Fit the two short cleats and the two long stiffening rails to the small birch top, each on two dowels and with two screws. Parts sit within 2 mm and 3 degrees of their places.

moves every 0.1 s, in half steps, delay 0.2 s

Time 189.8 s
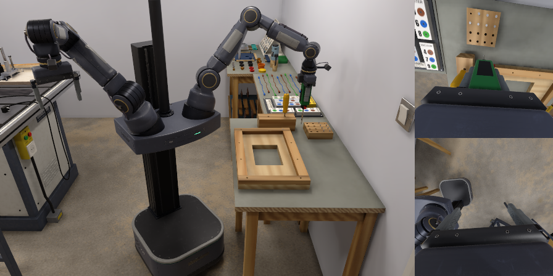C530 R378607498500600500417500445110e361567571 L617655610499600500499500400042e552566640

L603500519
L595498516
L574496513
L550496510
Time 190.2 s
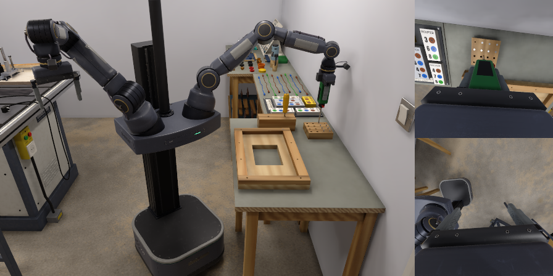C530 R378607498500600500417500445110e361567571 L643656615499600500499500400042e568581636

L523496505
hold
L498494502
L498494502
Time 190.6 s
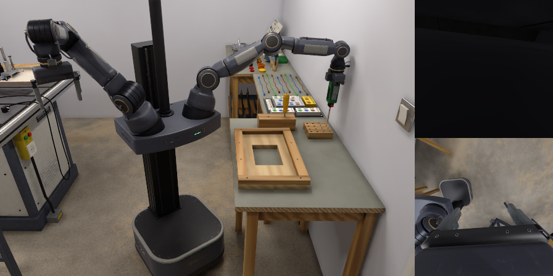C530 R379607498500600500417500445110e361567571 L653656616499600500499500400042e576593631

hold
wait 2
L496496501
hold
hold
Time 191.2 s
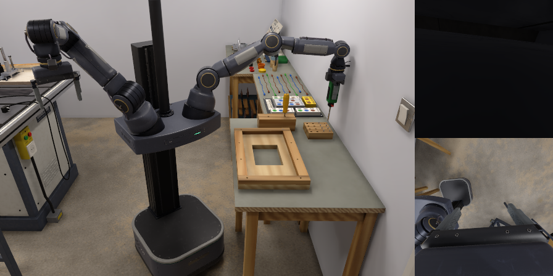C530 R378607498500600500417500445110e361567571 L653656616500600500499500400042e576593631

hold
L494506501
L492514501
L492516501
L496510501
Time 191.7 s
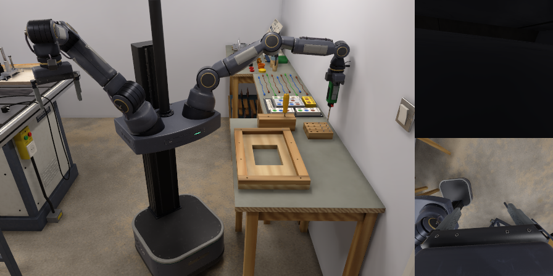C530 R378607498500600500417500445110e361567571 L653656616500600500499500400042e576593631

L498510500
L498508502
L498508502
hold
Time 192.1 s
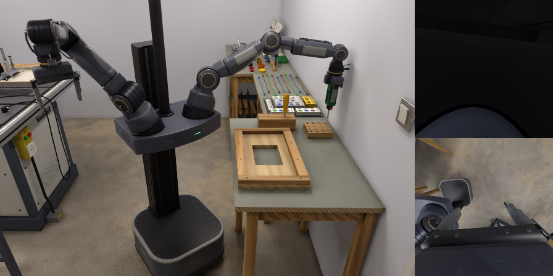C530 R378607498500600500417500445110e361567571 L652660616500600500499500400042e576593632

L498500500
L498490500
L498472500
L498454502
